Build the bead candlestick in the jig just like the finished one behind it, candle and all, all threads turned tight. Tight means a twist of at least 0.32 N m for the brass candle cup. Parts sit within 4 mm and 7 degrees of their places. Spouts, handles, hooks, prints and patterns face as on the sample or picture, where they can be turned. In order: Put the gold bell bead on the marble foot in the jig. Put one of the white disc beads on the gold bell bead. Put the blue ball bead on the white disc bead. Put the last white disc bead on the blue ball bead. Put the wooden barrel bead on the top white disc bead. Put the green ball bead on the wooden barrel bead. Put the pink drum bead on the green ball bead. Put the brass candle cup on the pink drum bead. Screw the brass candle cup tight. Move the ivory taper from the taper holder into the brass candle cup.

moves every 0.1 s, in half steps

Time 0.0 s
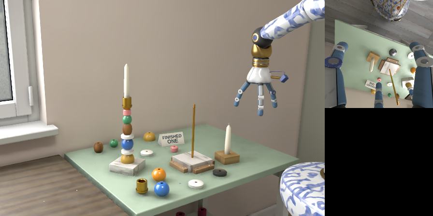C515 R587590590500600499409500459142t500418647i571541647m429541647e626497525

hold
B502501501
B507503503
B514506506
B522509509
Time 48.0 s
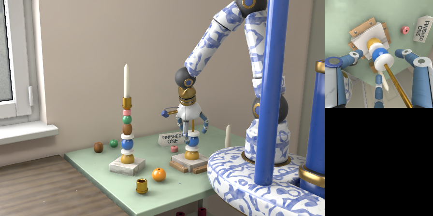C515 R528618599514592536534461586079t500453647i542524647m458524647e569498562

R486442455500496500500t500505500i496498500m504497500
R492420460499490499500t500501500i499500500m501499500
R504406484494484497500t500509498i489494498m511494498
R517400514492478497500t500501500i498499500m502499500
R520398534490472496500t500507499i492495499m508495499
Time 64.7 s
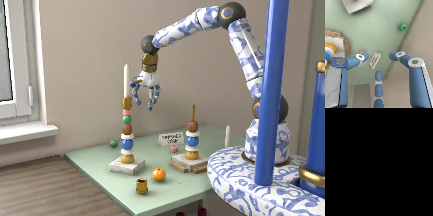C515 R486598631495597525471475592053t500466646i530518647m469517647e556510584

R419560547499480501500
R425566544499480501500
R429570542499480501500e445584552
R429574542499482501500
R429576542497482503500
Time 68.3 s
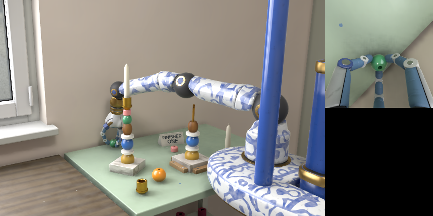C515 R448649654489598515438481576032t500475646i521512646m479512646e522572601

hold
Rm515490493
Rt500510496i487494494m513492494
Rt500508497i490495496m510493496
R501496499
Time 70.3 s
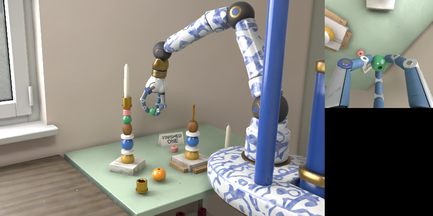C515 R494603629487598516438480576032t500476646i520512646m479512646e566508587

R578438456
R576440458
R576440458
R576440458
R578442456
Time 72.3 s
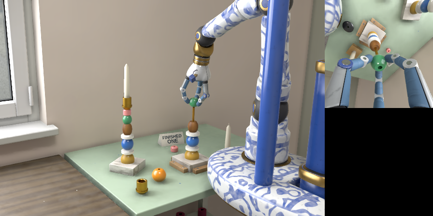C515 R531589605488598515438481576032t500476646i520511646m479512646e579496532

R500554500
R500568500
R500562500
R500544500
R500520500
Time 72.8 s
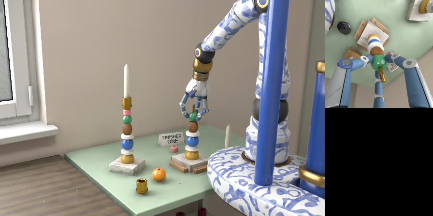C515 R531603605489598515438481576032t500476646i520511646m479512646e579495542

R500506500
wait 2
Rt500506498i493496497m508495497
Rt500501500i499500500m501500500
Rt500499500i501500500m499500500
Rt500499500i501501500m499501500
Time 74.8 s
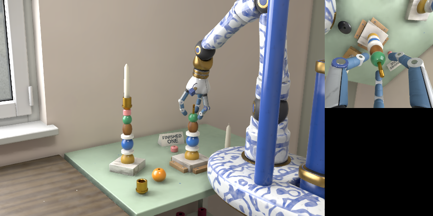C515 R531599605488598515438481576046t500468646i527515646m473515646e579495539

R527470547496522501500t500506499i492496498m508496498
R538494566492530500500t500497502i504502502m496503502
R544512575490534501500
R538524575493536501500t500496501
R528530571494536500500t500499500
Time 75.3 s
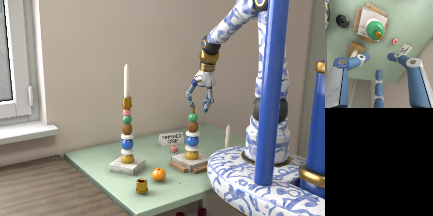C515 R540598621491599511461486591048t500467647i527516647m473516647e581495553

R513534561494536500500i501501500m499500500
R499540552494536500500
R483546542494538500500
R470550535494538500500
R458554528494536500500
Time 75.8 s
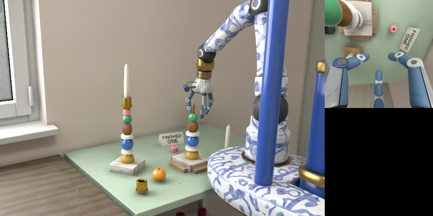C515 R540608634494600508490492599049t500467647i528516647m472516647e583500576

R449558523496536499500
R442562518496536499500
R436562516497536500500
R434564513496536501500
R434564513496536499500e446550554
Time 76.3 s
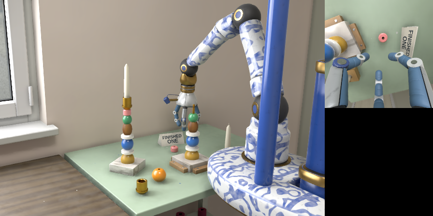C515 R524626639497600503526498597049t500467647i528516647m472516647e571511594

R445566513496536499500
R458566508496534499500
R477556503497526500500
R492540500500518500500
R500520500
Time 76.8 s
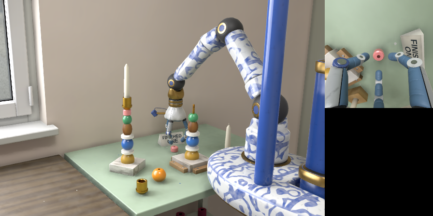C515 R515641641500600500550500587049t500467647i528516647m472516647e560522603

R500506500
R500500500500500500500
R500500500
R500502500
R499516499
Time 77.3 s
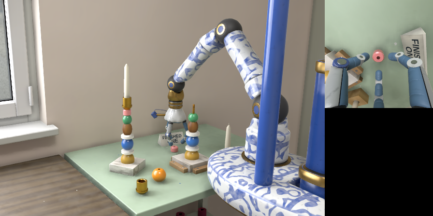C515 R515642641500600500551500586049t500467647i528516647m472516647e560523603

R497532497
R499538499
R500534500
R501520499
hold
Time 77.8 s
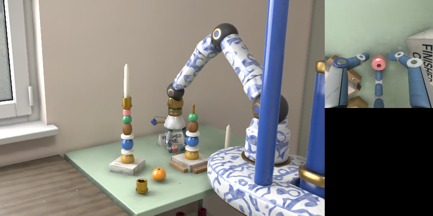C515 R515650641500600500551500586049t500467647i528516647m472516647e557527606

R499500499
hold
R500500500
hold
Rt500505500i495497500m505497500
hold
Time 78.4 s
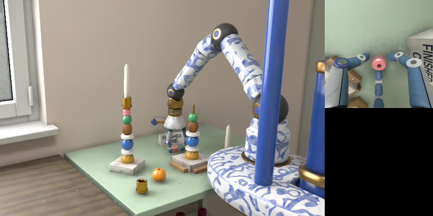C515 R514650641500600500551500586044t500470647i526515647m474515647e557527606

Rt500505500i495497500
Rt500505500i495497500m505497500
Rt500505500i495497500m505497500
Rt500505500i495497500m505497500
Rt500505500i495497500m505497500
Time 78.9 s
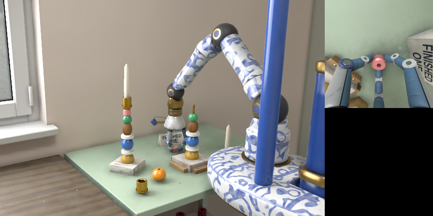C515 R514650641500600500551500586030t500477647i520512647m479511647e557527606

Rt500503500i499500500m501500500
Rt500505498i493496497m507496497
Rt500509496i486492493m514493493
Rt500513494i482490490m518490490
hold
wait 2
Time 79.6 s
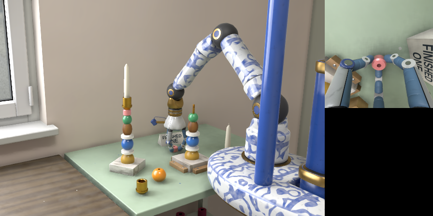C515 R514650641500600500551500586026t500479646i519510647m481510646e557527606

R501480499
R503456497
R506432492
R510416482
R517410472
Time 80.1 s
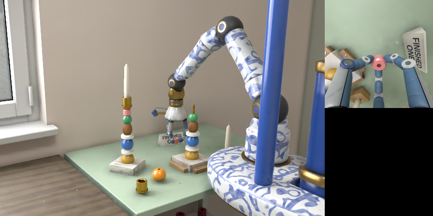C515 R516637639500600501551500586026t500479646i519510646m481510646e561519600

R523410463e544444448
R525410460497500500500
R527410459
R525410458
R523410458500500500500
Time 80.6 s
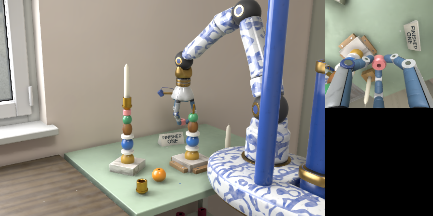C515 R521616630499600500551500586026t500479646i519510646m481510646e572505583

R524410459
R525410458
R524410459
R524414456497500500500
R530428448i482492491
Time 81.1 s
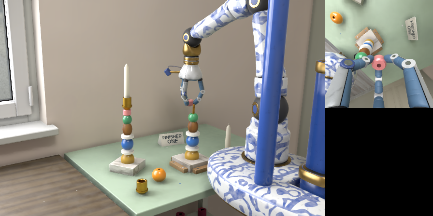C515 R528590618498600501551500586026t500479646i519510646m481510646e579496561

R535446442
R531472449
R524494462
R511502480
R504500493m517492491
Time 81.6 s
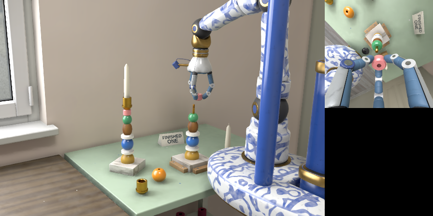C515 R535583607498600500551500586026t500479646i519511646m481510646e582495544

hold
hold
R486506497
R476514493
R477516494
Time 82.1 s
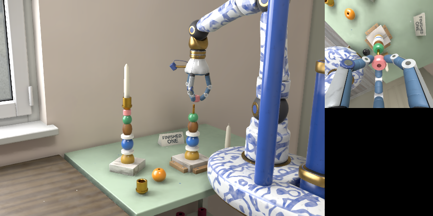C515 R532585606499600500551501586026t500479646i519511646m481510646e582495546

R487516496
R496518499
R500520500
R501528501
R500536500
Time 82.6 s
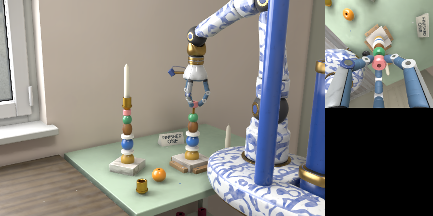C515 R531590605499600500551501586026t500479646i519511646m481510646e581495549

R500534500
R500528500
R500516500501500501500i482492491m517493492
hold
hold
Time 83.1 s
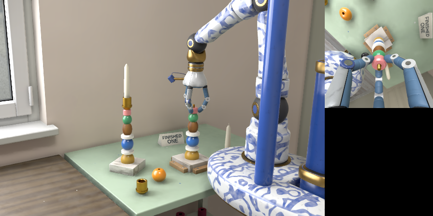C515 R530597605498600500551501586026t500479646i519511647m481511646e580495552

hold
Rt500509496i486494494m513494494
Rt500503499i495498499m505498499
Rt500499500i501500500m499500500
Ri501500500m499500500
Rt500498499i501501499m499501499
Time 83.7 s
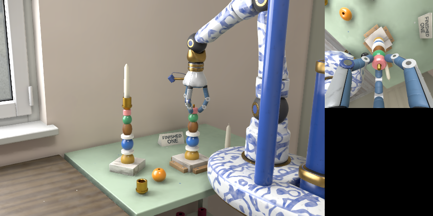C515 R530596605498600500551501586030t500478647i521512647m479512647e580495552

Rt500498499i501501499m499501499
Rt500494500i505503499m495503499
Rt500492501i507504500m493504500
Rm495503501
Ri503502500
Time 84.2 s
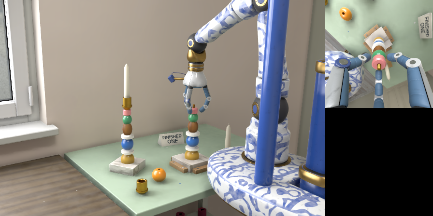C515 R530596605498600500551501586043t500471646i526515646m474515646e580495552

hold
hold
R500478500t500497500i502501500m498501500
R499460496500498500500
R492470472500486500500
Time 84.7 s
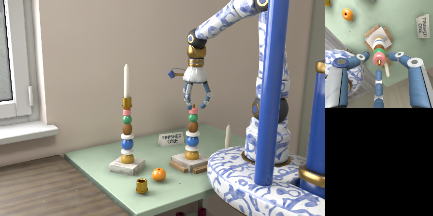C515 R530591605498600501550500587050t500466647i529517646m471516647e581495549

R480494446500474500500
R476518431499466499500
R475534426499464499500
R473540425500464500500
R470540425500464500500
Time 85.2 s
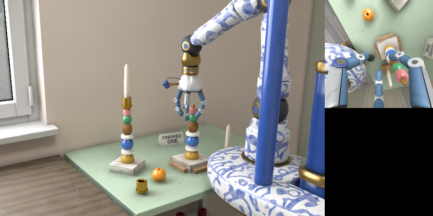C515 R524598586499600501521500598051t500466647i529517646m471517647e581495544

R469540426500462500500
R465542431500462500500
R462542434499464501500
R456540436499464501500
R453540439499462501500
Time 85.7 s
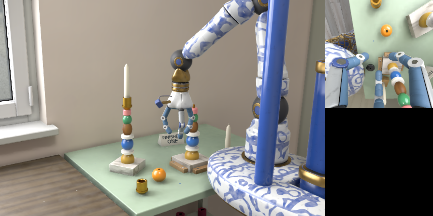C515 R515608570499600500491499600051t500466647i529517646m471517647e577495550

R448542442500462500500
R443542446500464500500e438522574
R441540449499464501500e429528568
R438540452499464501500e425534552
R434540453499462501500
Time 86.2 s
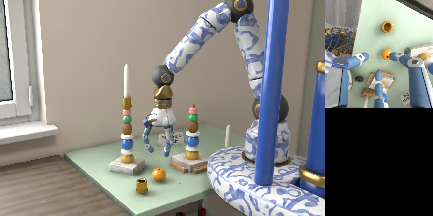C515 R498620554500600500454500589051t500466647i529517646m471517647e560502567

R432540455500462500500
R435542458500464500500
R446548463499464501500
R460552472500466503500
R479546484500474503500
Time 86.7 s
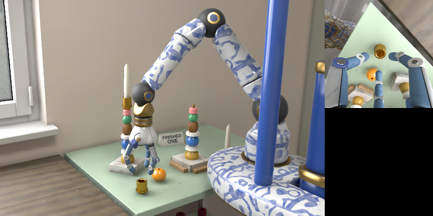C515 R485631545501600500430501571051t500466647i529517646m471517647e539514571

R493536496500482500500
R499520501
hold
R501500501500500503500
R501498501
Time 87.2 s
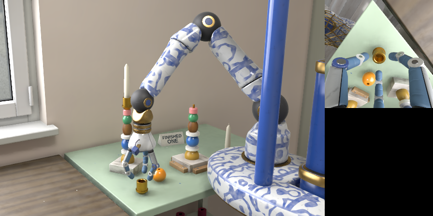C515 R484637544500600500424500565051t500466647i529517646m471517647e535517572

R500498500500500500500
hold
R500500500
R501502501
R501518501
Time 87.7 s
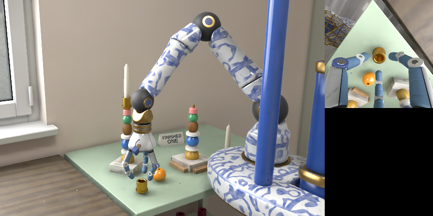C515 R484637545500600500424500565051t500466647i529517646m471517647e535517572

R500536503
R499542501
R501538501
R501522501501500501500
R500508500
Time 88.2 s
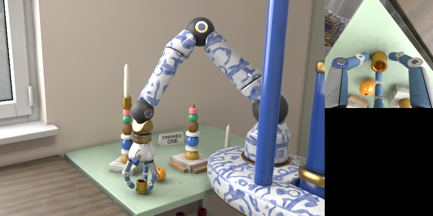C515 R484646545500600500424500565051t500466647i529517646m471517647e530521572

hold
hold
Rt500505500i496498500m505497500
hold
Rt500505500i496498500m505497500
Rt500505500i496498500m505497500
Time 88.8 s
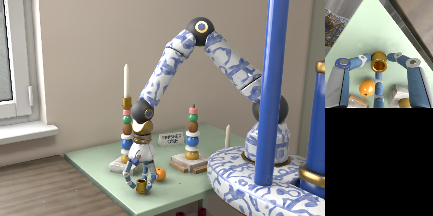C515 R484646545500600500424500565041t500471647i525515646m476514647e530521571

Rt500505500i496498500m505497500
Rt500505500i496498500m505497500
Rt500505500i496497500m505497500
Rt500500499i496497500m501500499
Rt500505498i495497498m507496497
Rt500513495i486492493m516491492
Rt500516494i483490491m519489490
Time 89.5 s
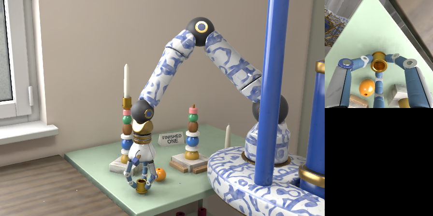C515 R484646545500600500424500565031t500476647i521512647m480511647e530521571

hold
Rt500514494
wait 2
R503478500
R504454504500498500500e528478511
R513432518500496500500
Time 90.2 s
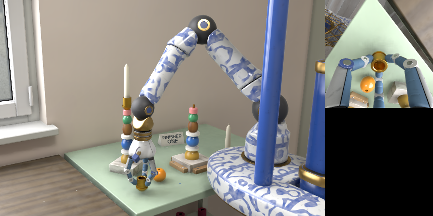C515 R484641545500600500424500565030t500477646i521512646m481511647e533519572

R524420535500492500500t500515494i483489491m518489490
R535420550499488499500t500517492i480488489m521487488
R542426562499486499500t500519491i478487487m523486486
R545432568499484499500i477486487m524486486
R547432566499484499500
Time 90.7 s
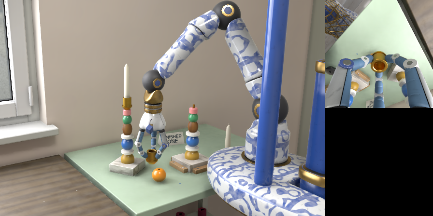C515 R492623557499600500418500558030t500477646i520512646m481511646e554507576

R547432566499484499500t500519491e582470497
R545432568500484497500
R547432569500484497500
R545432568499484499500
R545432568499484499500
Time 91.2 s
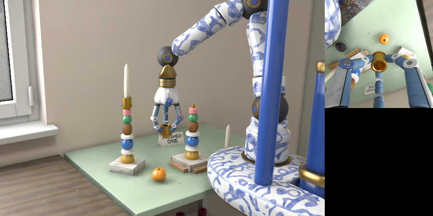C515 R505604576500600498410500544029t500477646i520512646m481511646e575499570

R545432568499484499500e542482443
R547430566499484499500e525486429
R547432566499484499500
R547432566500484497500e472494404
R547434566499484499500
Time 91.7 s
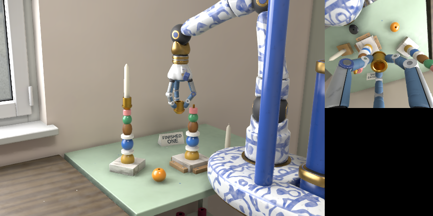C515 R517586594500600497405501531029t500477646i520512646m481511646e577495549

R547444569500484500500
R549464572500486500500
R541484561500488500500
R530498541501492499500
R516502521501496499500
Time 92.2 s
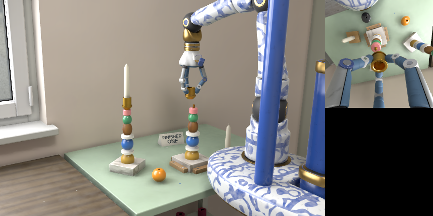C515 R528578609500600496402500519029t500477646i520512646m481511646e579495552

hold
hold
hold
R504502487
R511508477499500501500
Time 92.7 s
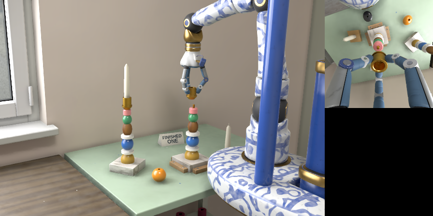C515 R529579609500600496402501519029t500477646i520512646m481511646e579495551

R511510475i477485486m523485486
R510512482
R506514492
R503514497
R500514500
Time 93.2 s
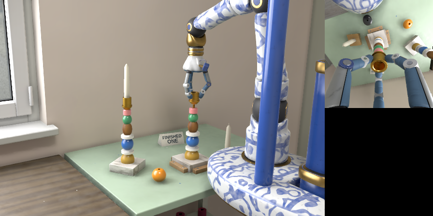C515 R531583605499600496402500519029t500477646i520512646m481511646e576495544

R500514500
hold
R500508500
hold
Rm523487487
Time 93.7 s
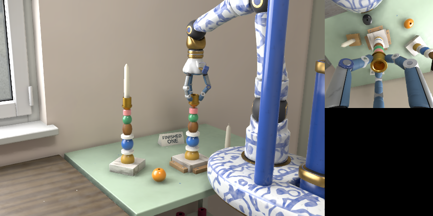C515 R531585605499600496402500519029t500477646i520512646m481510646e577495546

hold
R500498500499508499500
R500498500499548499500e493500496
R500500500500590497500
R500500497499610496500
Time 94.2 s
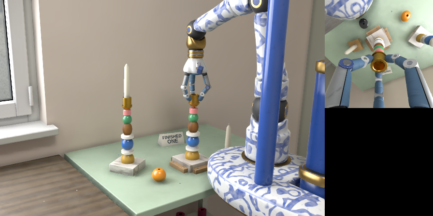C515 R531585605500600496413502550029t500477646i520512646m481510646e575495545

R501498499499614496500e476504482
R500498500499616496500
R499500499500616494500e449512466
R500500500501616496500
R499500499501616496500
